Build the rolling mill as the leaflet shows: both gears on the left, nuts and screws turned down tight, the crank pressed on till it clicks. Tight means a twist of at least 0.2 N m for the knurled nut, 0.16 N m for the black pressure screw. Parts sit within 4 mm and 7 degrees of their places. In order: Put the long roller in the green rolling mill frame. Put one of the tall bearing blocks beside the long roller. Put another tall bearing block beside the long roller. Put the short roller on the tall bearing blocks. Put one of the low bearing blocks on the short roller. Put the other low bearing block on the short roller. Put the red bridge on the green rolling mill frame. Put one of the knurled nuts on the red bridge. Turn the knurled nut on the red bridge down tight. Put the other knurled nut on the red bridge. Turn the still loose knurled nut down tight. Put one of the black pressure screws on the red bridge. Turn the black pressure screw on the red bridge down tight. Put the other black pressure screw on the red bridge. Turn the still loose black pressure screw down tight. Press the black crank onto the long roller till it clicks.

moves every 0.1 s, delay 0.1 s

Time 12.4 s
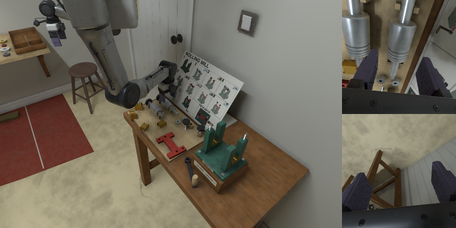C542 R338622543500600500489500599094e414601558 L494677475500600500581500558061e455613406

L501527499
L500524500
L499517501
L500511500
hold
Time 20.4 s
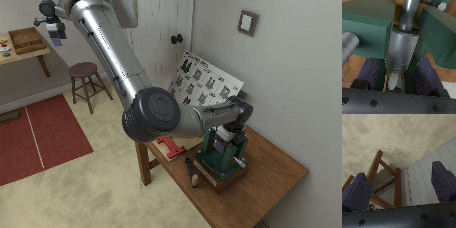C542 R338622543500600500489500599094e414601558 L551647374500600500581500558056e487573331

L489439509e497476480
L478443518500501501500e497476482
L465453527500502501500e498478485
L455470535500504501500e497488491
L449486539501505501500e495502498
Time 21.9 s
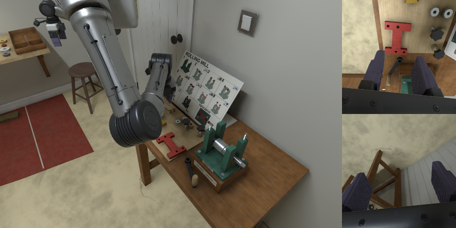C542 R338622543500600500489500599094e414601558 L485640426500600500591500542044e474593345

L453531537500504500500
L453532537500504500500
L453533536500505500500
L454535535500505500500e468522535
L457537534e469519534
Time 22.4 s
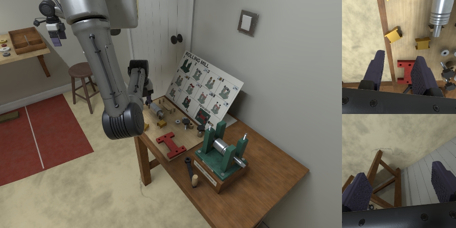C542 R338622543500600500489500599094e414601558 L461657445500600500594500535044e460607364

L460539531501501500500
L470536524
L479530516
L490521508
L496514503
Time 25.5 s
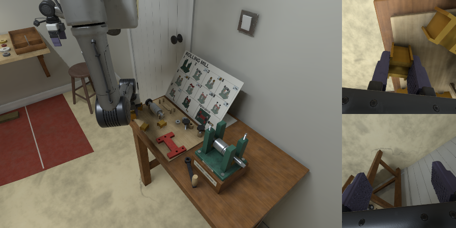C542 R338622543500600500489500599094e414601558 L447686456500600500594500533029e451612379

L511467492499502500500e503496484
L519456485500504500500
L531452478500506500500
L538455473500508500500
L542459470500514500500
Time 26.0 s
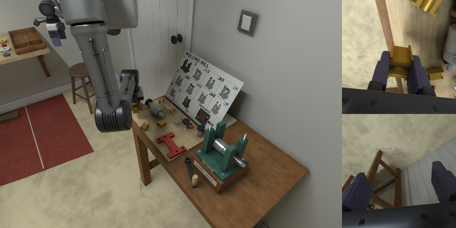C542 R338622543500600500489500599094e414601558 L456666449500600500596500527029e456609367

L543461469500521500500
L544464468500523500500e506487472
L546465467500522500500
L546467466500521500500
L547467466499519499500
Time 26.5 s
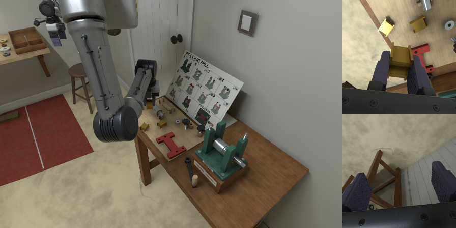C542 R338622543500600500489500599094e414601558 L479647433499600501600501491029e461601351

L547469466499518500500e523478474
L548470466500517500500e533470471
L549471465500518500500e537463469
L549471465500519500500e535459469
L549473464500520500500e530457472
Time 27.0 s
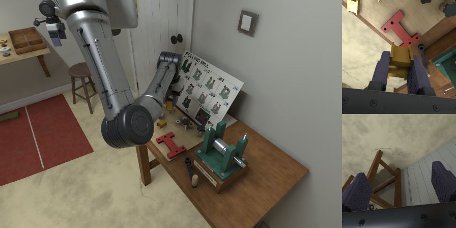C542 R338622543500600500489500599094e414601558 L503631415500600500591500459029e477585336

L549475464500522500500e521461476
L550478463500525499500e516464479
L550482463500527499500e515467483
L550491464500521500500e513472487
L546502467500512500500e509483494
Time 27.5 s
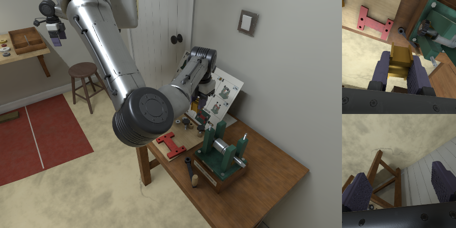C542 R338622543500600500489500599094e414601558 L529620396500600501566500425029e486567326

L534514476500506499500
L520522485500504499500
L508520494499502500500
L502514499499501500500
L500506501
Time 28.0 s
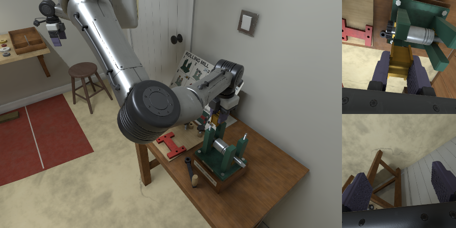C542 R338622543500600500489500599094e414601558 L542628386500600500558500419029e487567327

L499502500
hold
hold
L500505500
L500510500
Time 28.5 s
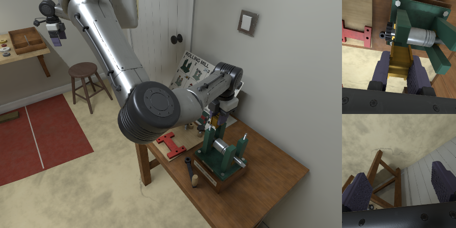C542 R338622543500600500489500599094e414601558 L542629386501600500558500419029e487568327

L500517500
L500521500
L500528500
L500532500
L500529500500500500500
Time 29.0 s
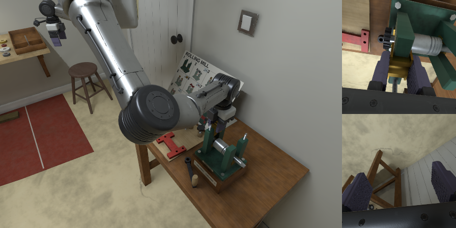C542 R338622543500600500489500599094e414601558 L542642387500600500558500419029e487572331

L500522500
L500515500
L500511500
L500505500e497505503
hold
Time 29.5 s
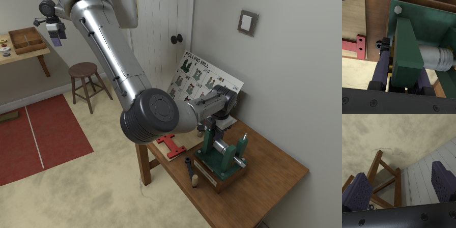C542 R338622543500600500489500599094e414601558 L542650387500600500558500419029e486576333

hold
hold
L500501500500500500511
hold
hold
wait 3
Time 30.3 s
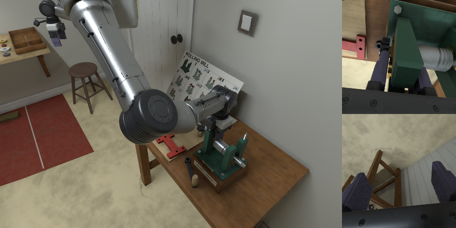C542 R338622543500600500489500599094e414601558 L542650387500600500558500419040e486576334

L500496500
L500488500
L500476500
L501464500
L497456503500501500504
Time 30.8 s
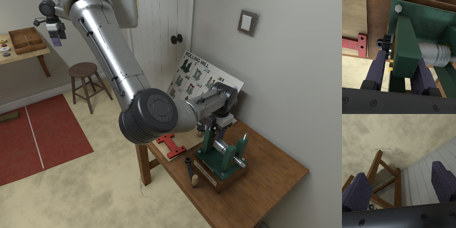C542 R338622543500600500489500599094e414601558 L541643387500600500558500419040e486572331

L491454508
L479460518500502501500
L467471530500503501500e498503500
L458485540500505500500
L453496544500509500500
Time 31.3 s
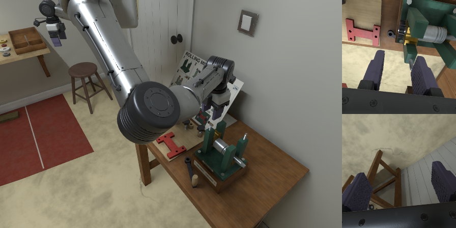C542 R338623543500600500489500599094e414601558 L532624396500600500555500417044e486570329

L452505544500511500500
L452510544500510501500
L452513544500509501500e491535529
L453515543500509500500e487537532
L453518543500508500500
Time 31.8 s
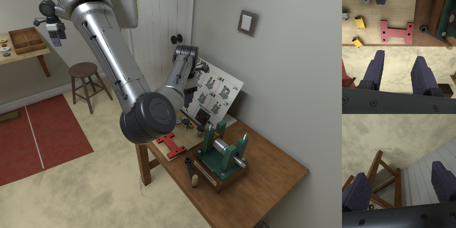C542 R338622543500600500489500599094e414601558 L507627418500600500540500408044e483586342

L454519542501507500500
L455520542501507500500
L455521541500508500500
L454522542500508500500
L455523541500508500500
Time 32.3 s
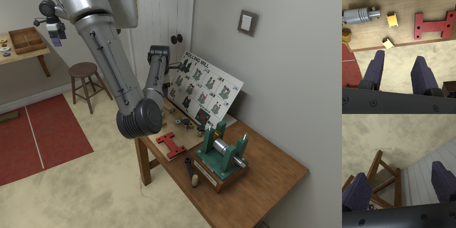C542 R338622543500600500489500599094e414601558 L484638440500600500526500404044e473602362

L456525540500508501500
L457527539500509501500
L458530539500509500500
L459533537501508500500
L462538535501506500500
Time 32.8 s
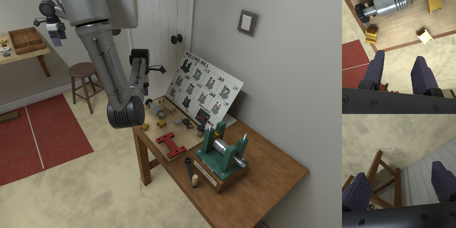C542 R338622543500600500489500599094e414601558 L461652461500600500511500401044e457612381

L466542530500504500500
L474541523500502500500
L484536515501501500500
L493528507
L498518502
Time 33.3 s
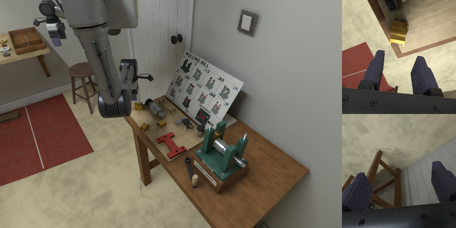C542 R338622543500600500489500599094e414601558 L447672474500600500505500400044e449614393

L500510500
hold
hold
hold
L501506500
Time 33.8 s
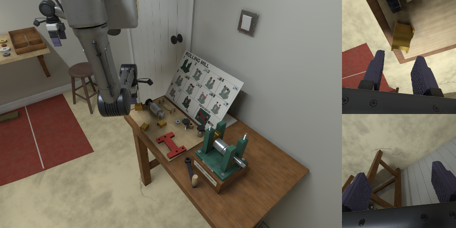C542 R338622543500600500489500599094e414601558 L447676474500600500505500400044e448614393

L501513500
L501520500
L501521500
L500517500
L500511500
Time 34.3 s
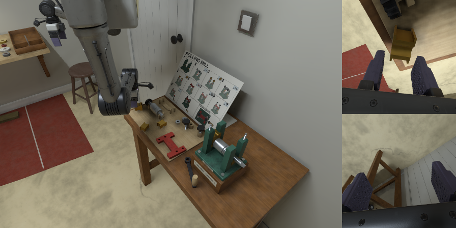C542 R338622543500600500489500599094e414601558 L448684474500600500505500400044e448614396

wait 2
L500500500
L500500500500500500460
L500500500500500500460
L500500500500500500460
hold
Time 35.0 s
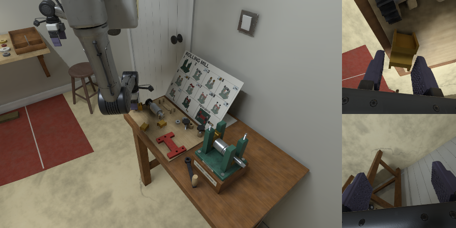C542 R338622543500600500489500599094e414601558 L448686474500600500505500400044e448614396

hold
L500500500500500500464
hold
hold
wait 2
L500491500
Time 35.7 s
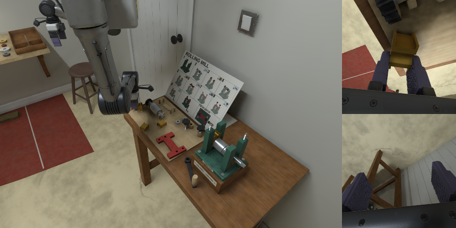C542 R338622543500600500489500599094e414601558 L448686474500600500505500400029e448614396

L502480498
L509465491500499500500
L517453483
L526450473499499500500
L532453466499498500500
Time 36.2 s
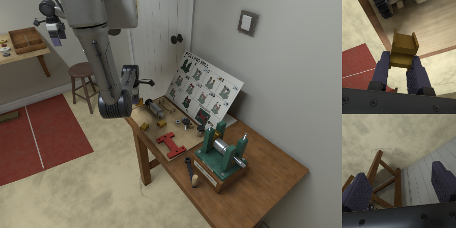C542 R338622543500600500489500599094e414601558 L452670469500600501506501400029e453613386

L537459461499495500500
L540462459500493500500
L541466457500492500500
L542469456500492499500
L543471455499492499500
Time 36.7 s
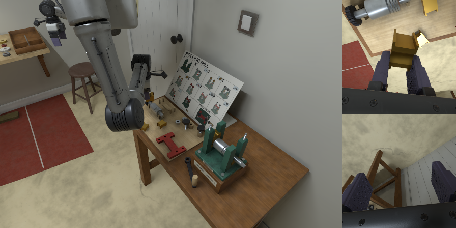C542 R338622543500600500489500599094e414601558 L471650448500600500517500401029e467606364

L543472455500492500500
L543474454500492500500
L543475454500493500500
L544476454499494500500
L545477454500494500500
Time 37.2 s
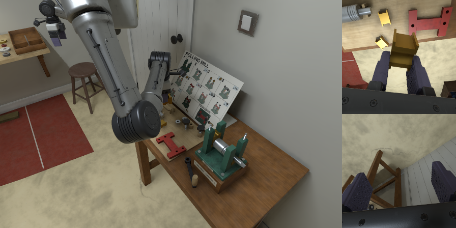C542 R338622543500600500489500599094e414601558 L493636425500600500530500405029e479589342

L545478453500493500500
L544479453500493500500
L545480453500493499500e503463470
L545481453500493499500e500466474
L545483452500492499500
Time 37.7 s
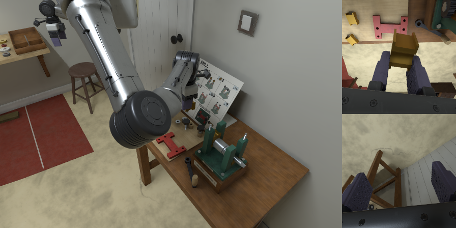C542 R338622543500600500489500599094e414601558 L516625400500600500542500409029e482569325

L546484452500492499500
L546487451499491500500
L546491451499491500500
L546499452500493499500
L543507455500496499500
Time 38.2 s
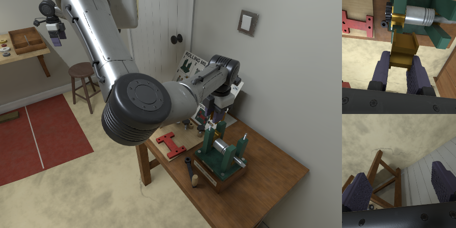C542 R338622543500600500489500599094e414601558 L540619375500600500555500417029e483556319

L532517466e504505505
L520523479500499500500
L508522491500499500500
L503514497
L500507500
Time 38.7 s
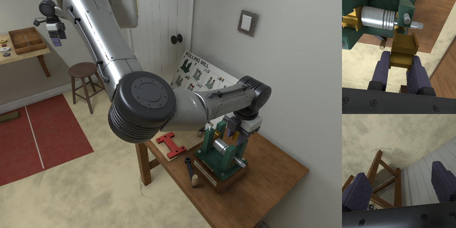C542 R338622543500600500489500599094e414601558 L552628362500600501558500418029e485559321

hold
hold
hold
L501504501500499500500
L501509501
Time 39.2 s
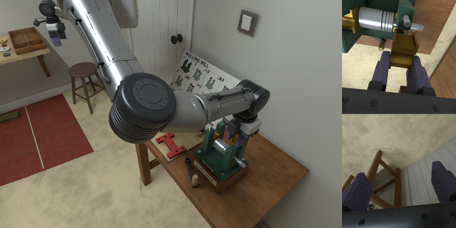C542 R338622543500600500489500599094e414601558 L552630362500600500558500419029e485560322

L500516501
L500521500
L500528501
L500531500
L500529500
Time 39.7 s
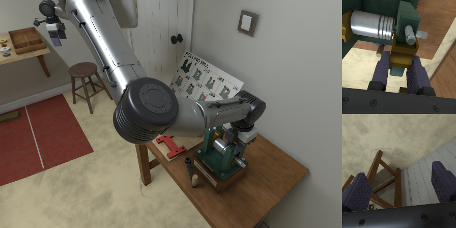C542 R338622543500600500489500599094e414601558 L552642362500600500558500419029e486565325

L500522500
L500515500
L501510500
L500505500
hold
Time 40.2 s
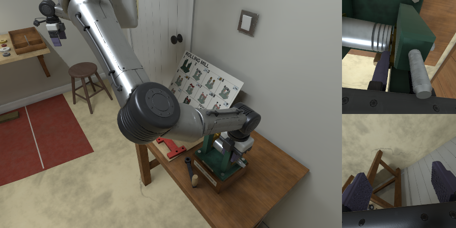C542 R338622543500600500489500599094e414601558 L552650362500600500558500419029e487569328

hold
L500500500500500500511
hold
hold
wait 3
L500499500
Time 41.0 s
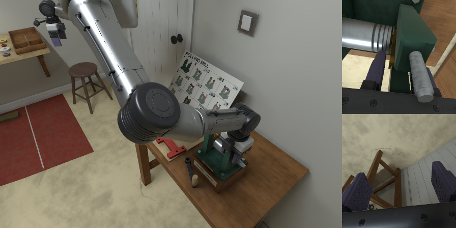C542 R338622543500600500489500599094e414601558 L552650362500600500558500419040e487569328

L500493500e498500498
L500483500
L499469501500499500500
L497459503500497500521
L490457514500495500500
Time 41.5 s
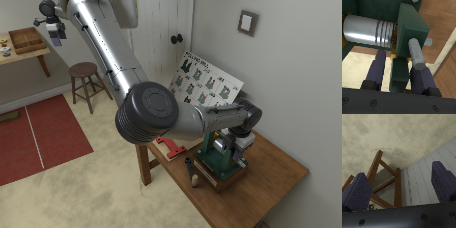C542 R338622543500600500489500599094e414601558 L552641363500600500559500419040e486564324

L482462525500494501500
L476474533500493501500
L474486535500490500500e499502501
L471495540500483500500e500509505
L468500545500475501500
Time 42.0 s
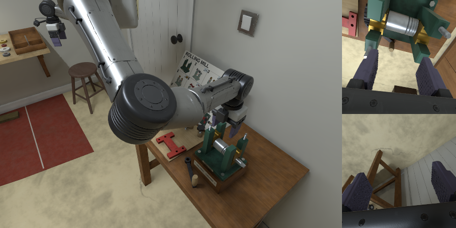C542 R338622543500600500489500599094e414601558 L542626377501600500570499429061e485561322

L465504549500472501500
L463507551500473500500
L463510551501475500500
L463512551501477501500e508526525
L464514551500478500500e507529529
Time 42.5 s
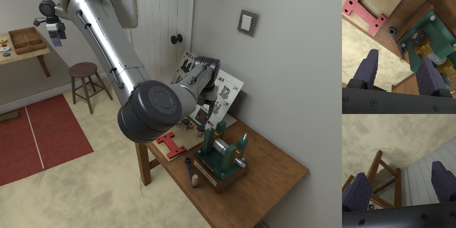C542 R338622543500600500489500599094e414601558 L524630402500600500595500468061e489571331

L463516551500479500500e507530533
L464517550500480500500
L464518549500479500500
L465519548500478500500
L465521549500477501500
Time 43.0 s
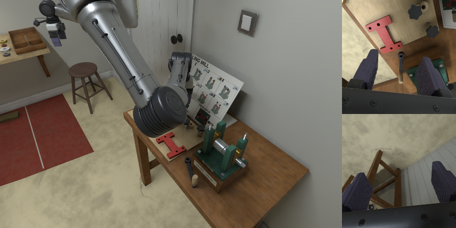C542 R338622543500600500489500599094e414601558 L505638428501600500600499506061e493585350

L465523548500475501500e503524545
L466525547501474500500e500522546
L466529545501476500500e497520546
L469532544500480500500e495519547
L472537540500487500500
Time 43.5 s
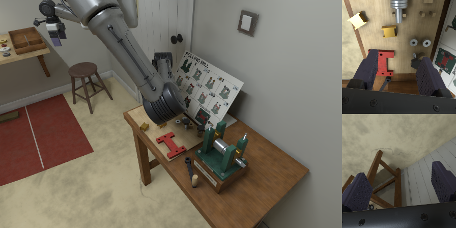C542 R338622543500600500489500599094e414601558 L487652453500600500588500548061e493597375

L475540533500492500500
L483537522501495500500
L491531512501497500500
L498521504
L499513501500499500500
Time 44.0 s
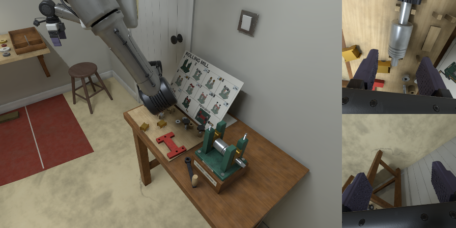C542 R338622543500600500489500599094e414601558 L478670466500600500581500558061e488602388

L499506500
L500502500
hold
hold
hold
L500506500
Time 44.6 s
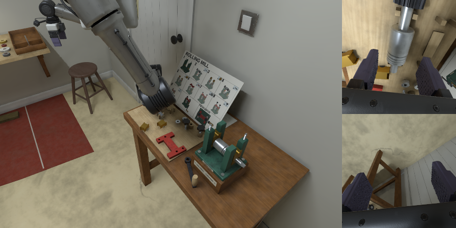C542 R338622543500600500489500599094e414601558 L478672466500600500581500559061e487603388

L500513500
L499521501
L500526501500501500500
L500526500
L500522500e490505506
